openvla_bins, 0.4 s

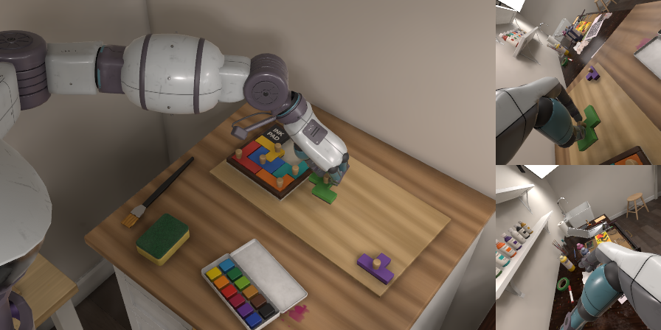R 471 311 791, 64 -9 76, 59 70 -41, 119, tips 21 -14 152, 30 130 154, 6 130 155. L 159 18 1312, 23 45 87, -77 -47 44, 1, tips 21 -43 153, 24 -73 155, 9 -55 80. Base. Camera 1082, -1 -67 -74

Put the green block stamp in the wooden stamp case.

128 128 128 128 128 128 255 128 128 128 128 128 128 128 128 128 126 122 129 128 128 128 0 128 128 128 128 128 128 128 128 128 128 128 128
